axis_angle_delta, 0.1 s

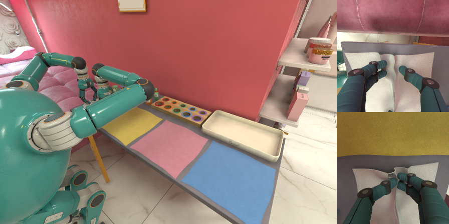R 413 3 15, 0 0 -100, -100 0 0, 0, tips 0 1 141, 12 17 145, -12 15 145. L 399 179 26, -1 0 -100, 100 -1 -1, 25, tips 0 22 146, 12 -21 147, -12 -20 146. Base. Camera 14 -749 503, 65 52 -55, 61 -79 -2

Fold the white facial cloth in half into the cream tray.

right position: 0.0 0.0 -0.1; rotation: -0.10 -0.74 -0.67 0.1; thumb: 0.0 1.8 -1.2; index: 0.0 -1.8 -0.7; middle: 0.0 -1.7 -0.7
left position: -0.3 0.1 0.0; gripper: 3.3; thumb: 0.0 0.3 0.0; index: 0.0 -0.4 0.0; middle: 0.0 -0.5 0.0
